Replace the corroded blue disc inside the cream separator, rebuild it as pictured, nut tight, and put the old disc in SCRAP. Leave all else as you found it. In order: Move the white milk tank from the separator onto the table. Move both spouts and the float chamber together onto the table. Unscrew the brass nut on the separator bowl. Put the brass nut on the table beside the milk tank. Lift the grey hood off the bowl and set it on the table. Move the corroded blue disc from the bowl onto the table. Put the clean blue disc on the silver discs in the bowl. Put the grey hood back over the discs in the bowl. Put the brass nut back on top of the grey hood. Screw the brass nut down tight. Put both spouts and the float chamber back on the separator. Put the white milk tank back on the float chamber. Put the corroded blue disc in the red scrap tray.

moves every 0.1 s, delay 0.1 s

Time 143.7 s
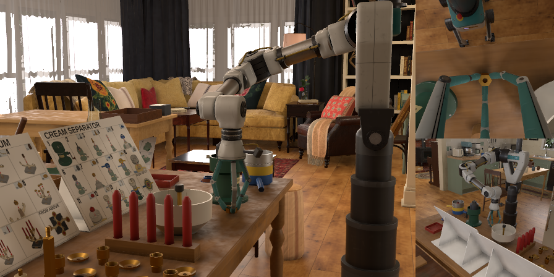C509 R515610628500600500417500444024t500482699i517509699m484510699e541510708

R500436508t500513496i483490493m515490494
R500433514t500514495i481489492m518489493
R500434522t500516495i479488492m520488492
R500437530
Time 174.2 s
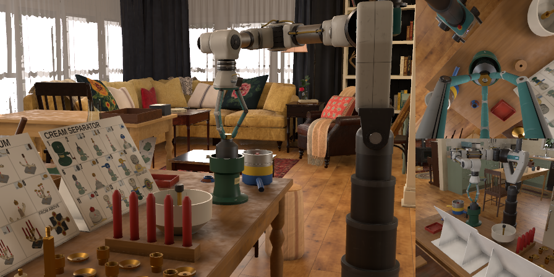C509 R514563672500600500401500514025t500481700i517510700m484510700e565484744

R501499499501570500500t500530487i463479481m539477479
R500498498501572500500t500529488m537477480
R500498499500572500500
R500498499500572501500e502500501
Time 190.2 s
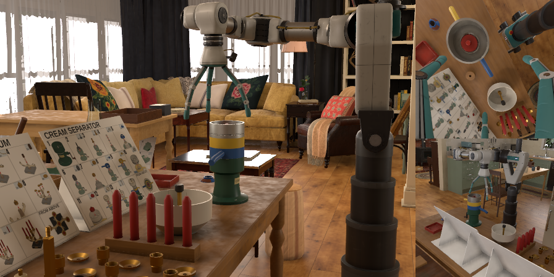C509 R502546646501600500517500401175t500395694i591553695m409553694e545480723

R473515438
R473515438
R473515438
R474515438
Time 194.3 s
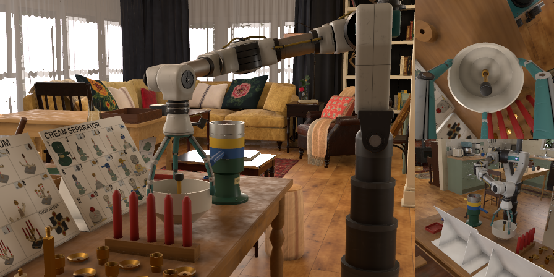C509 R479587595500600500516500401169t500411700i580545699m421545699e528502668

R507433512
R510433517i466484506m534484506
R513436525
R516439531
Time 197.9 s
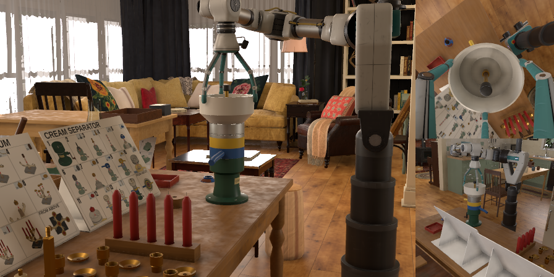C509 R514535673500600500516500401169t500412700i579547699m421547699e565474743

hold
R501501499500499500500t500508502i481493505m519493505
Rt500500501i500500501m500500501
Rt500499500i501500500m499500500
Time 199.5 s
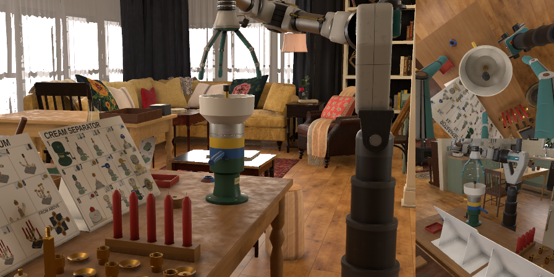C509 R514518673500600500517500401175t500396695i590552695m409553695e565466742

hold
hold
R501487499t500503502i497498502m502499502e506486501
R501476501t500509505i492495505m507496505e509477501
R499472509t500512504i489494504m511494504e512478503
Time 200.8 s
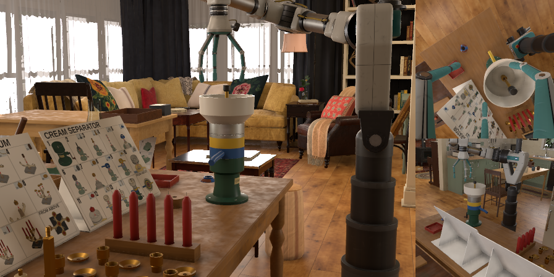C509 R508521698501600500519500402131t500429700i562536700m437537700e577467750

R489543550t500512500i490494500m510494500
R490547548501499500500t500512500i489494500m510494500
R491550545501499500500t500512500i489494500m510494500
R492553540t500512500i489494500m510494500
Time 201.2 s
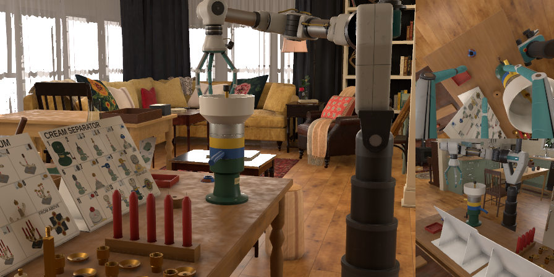C509 R504536716500600500520500402099t500446700i549528699m450529700e583475754

R493556536500499501500t500512500i490494500m510494500
R494559532t500512500i490494500m510494500
R494561528501499501500t500505500i490494500m511494500
R495563523501499501500t500505500i496498500m509495500
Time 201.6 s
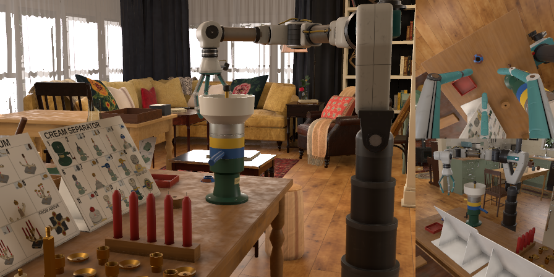C509 R502556729501600500521499402068t500462700i535520700m463521700e586483756

R496565518501498501500t500504500i496498500m505498500
R498566513t500504499i496498499m503498499
R499567509t500510498i486492497m511493497
R500567505500499501500t500500501i499500500m501500500
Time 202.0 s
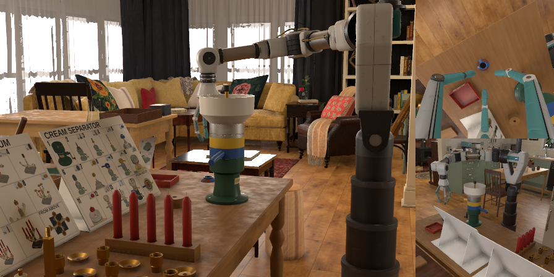C509 R500581737500600500523500403050t500468699i527516699m472516699e585494755

R500565502t500497501
R501555500i507504502
R501541499501499501500e494516494
R501523499i501500500m499500500
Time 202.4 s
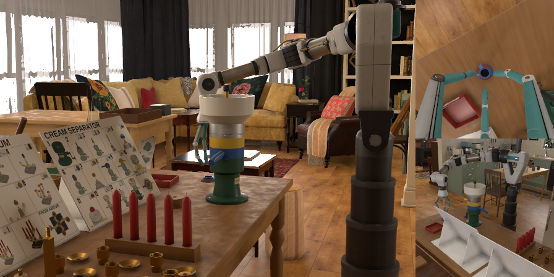C509 R499601738500600500524500403051t500468700i527516699m473516699e583501753

hold
R500501499500500500500
hold
R501499499
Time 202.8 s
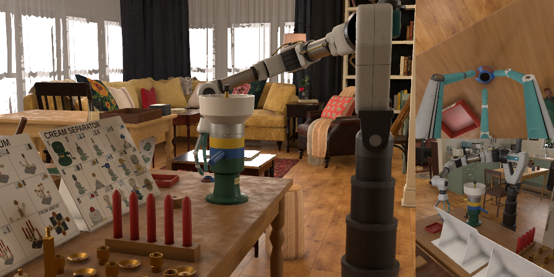C509 R499607738500600500525500403052t500467700i528516699m472516699e582502752

hold
R501501498
R501506499
R501510499
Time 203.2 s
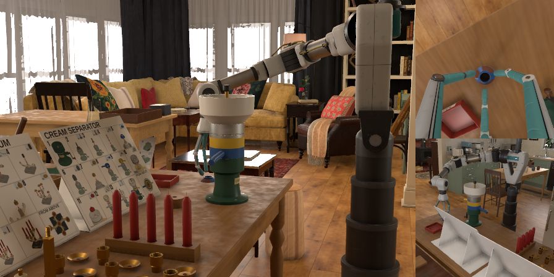C509 R499608738500600500525500403052t500467700i528516699m472516699e582503752

R501512499
R501510498
hold
R500501499
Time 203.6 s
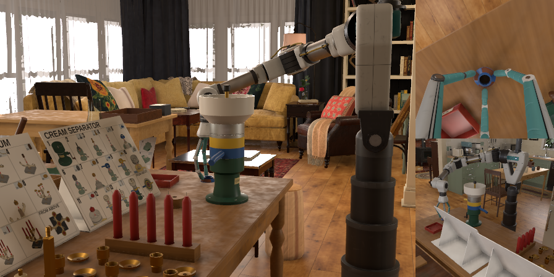C509 R500612738500600500525500403052t500467700i528516699m472516699e581505751

hold
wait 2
Rt500503500i498499500m502499500
Rt500509500i493496500m507496500
Rt500512500i490494500m510494500
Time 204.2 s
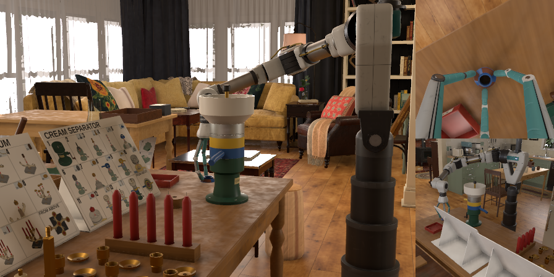C509 R499612738500600500525500403049t500469700i527515699m473516699e581505751

Rt500512500i490494500m510494500
Rt500511500i490494500m510494500
Rt500504498i494497498m505497498
Rt500508496i488493495m511494495
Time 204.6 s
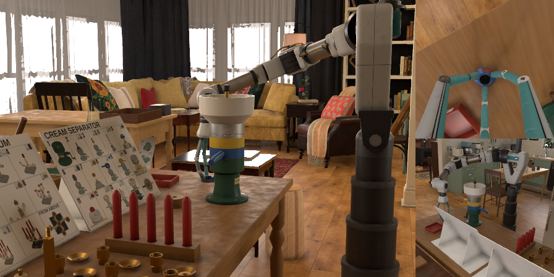C509 R499612738500600500525500403032t500479701i521512701m480512701e581505751

Rt500512495i483490493m516491493
R501497498i483491494
R500489498500500502500
R498479498501500503500t500511497
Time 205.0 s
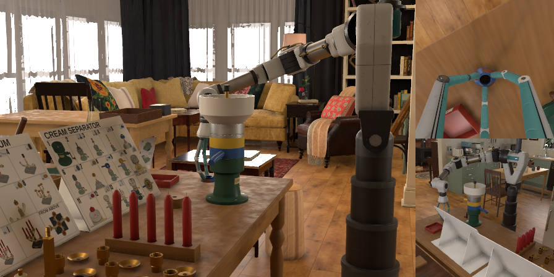C509 R499612738500600500525500403031t500480699i520512699m481511699e581505751

R491473497501500505500
R484473494502500505500
R481481493501500504500
R479488493501500503500
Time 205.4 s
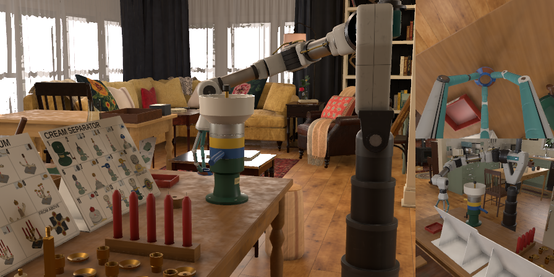C509 R496604737495600501525503403031t500480699i520512699m481511699e582502752

R474492492501500504500
R464493490502500505500
R453491487502500505500
R445491485502501505500
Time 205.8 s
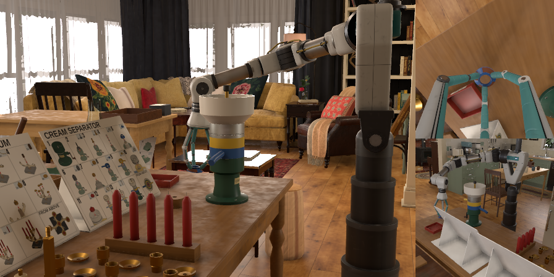C509 R485602735490599503525505403031t500480699i520512699m481511699e577502750

R441490484t500510497m516493495
R441490484
R447492486
R456496488
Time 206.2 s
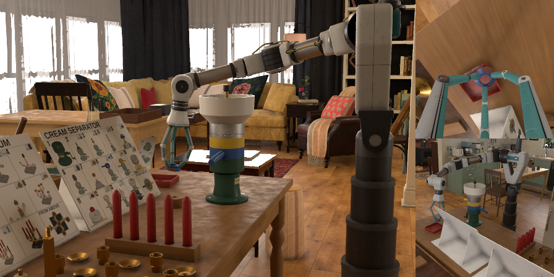C509 R465599730487599503524506403031t500480699i520512699m481511699e562503739

R471505492
R484512495
R495511498
R499505499
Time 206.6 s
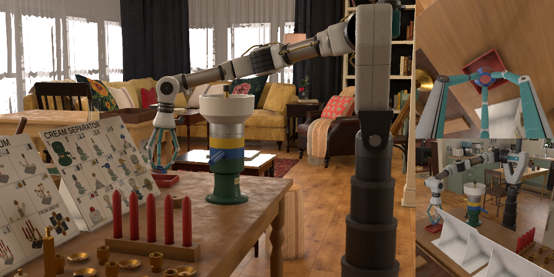C509 R454601728487599503524506403031t500480699i520512699m481511699e551505727

R501500499
hold
hold
R501505499
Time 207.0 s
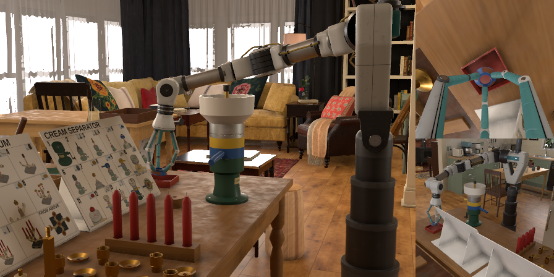C509 R454602728487599504524507403031t500480699i520512699m481511699e551506726

R501512499
R501518499
R501519498
R501515499
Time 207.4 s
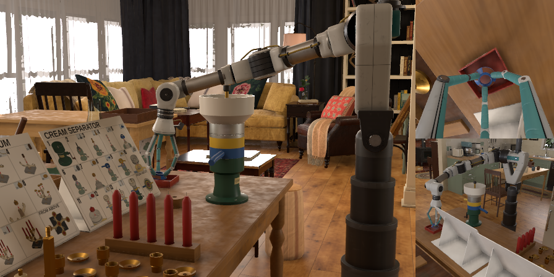C509 R454607728487599504524507403031t500480699i520512699m481511699e550508725

R501510499i483491494m517494495
R501505499
hold
hold
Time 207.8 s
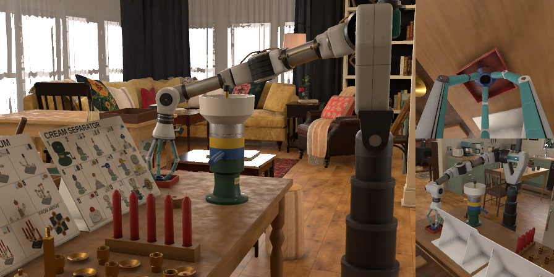C509 R454610728487599504524507403031t500480699i520512699m481512699e549510723

R501499499
hold
hold
hold
Rm516492495
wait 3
Rt500509498i484492495m515492495
R501499498500499500500t500504499i492496498m507496498
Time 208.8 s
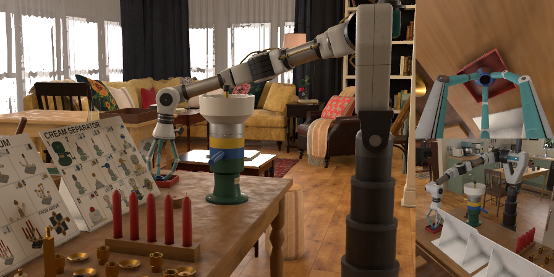C509 R454610728487599504524507403031t500480699i520512699m481512699e549510722

R501500498t500500499i501500500m500501500
R501501498500498501500t500499500m499501500
Rt500499500i501501500m499501500
Rt500498500i501501500m499501500
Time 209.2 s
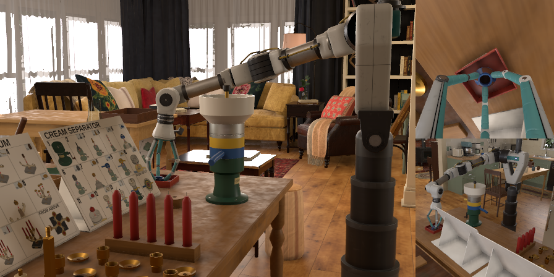C509 R454611728487599503525507403035t500478699i521512699m479513699e549511722

R501497499501499500500t500497500i503502500m498502500
R501489498t500490500i509505500m493504500
R501477498t500489500i509505500m491504500
R503462498i506503500
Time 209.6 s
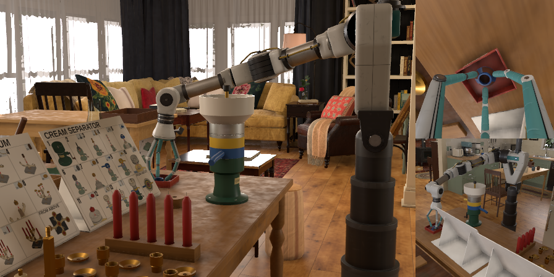C509 R454609728487599504526507404049t500470699i527516699m474516700e550510723

R506451497
R510444493t500499501
R514442490
R517443487
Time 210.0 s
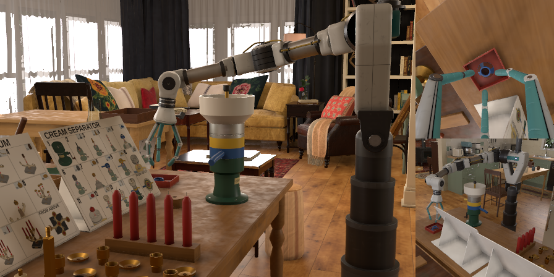C509 R456594727486599504526508404058t500464699i531518699m469518700e553503730

R518446487
R516456489
R512467491
R508481494
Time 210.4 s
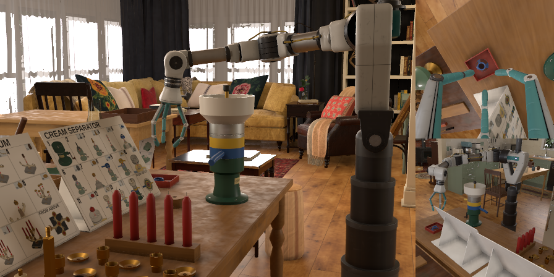C509 R461577723486599504526508404058t500464700i531518699m469518700e558493737

hold
R502496499
hold
hold
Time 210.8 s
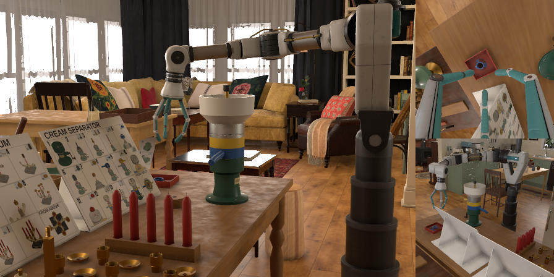C509 R463573722486599504526508404058t500464700i531518699m469518700e559491739

hold
hold
hold
hold
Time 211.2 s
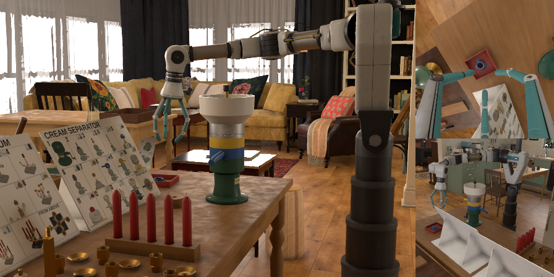C509 R463573722487599504526508404058t500464700i531518699m469518700e559491739

hold
hold
hold
hold
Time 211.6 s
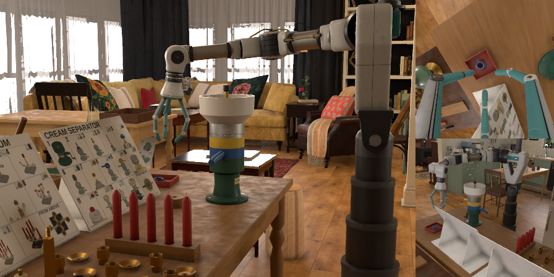C509 R462573722487599504526508404058t500464700i531518699m469518700e559491739

done
